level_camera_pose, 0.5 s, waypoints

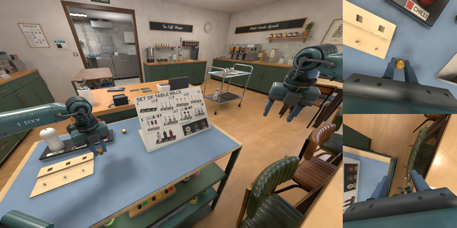R 413 232 381, 10 98 14, 83 0 -56, 62. L -302 380 336, 1 100 0, 78 -1 62, 24. Base. Camera 1311, 0 51 86, 100 0 0
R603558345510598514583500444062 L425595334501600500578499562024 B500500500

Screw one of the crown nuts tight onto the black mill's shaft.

L393571352501600500578499562001
